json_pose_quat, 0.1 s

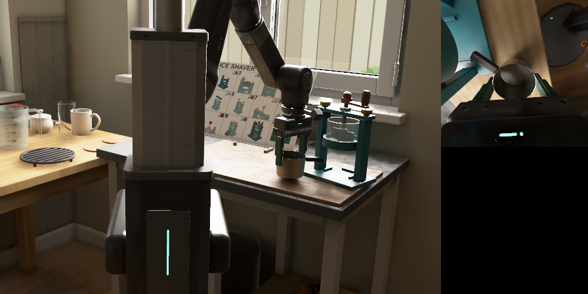R 290 -342 74, 0 0 -100, -57 82 0, 83. Base. Camera -1136 -4 505, 96 -9 -27, -9 -100 3
{"arm": {"position": [0.290, -0.342, 0.074], "rotation": [0.001, -0.301, 0.954, -0.001], "gripper": 0.083}, "base": [0.000, 0.000, 0.000]}

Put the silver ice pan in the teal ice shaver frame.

{"arm": {"position": [0.285, -0.344, 0.075], "rotation": [0.000, -0.165, 0.986, 0.000], "gripper": 0.073}}
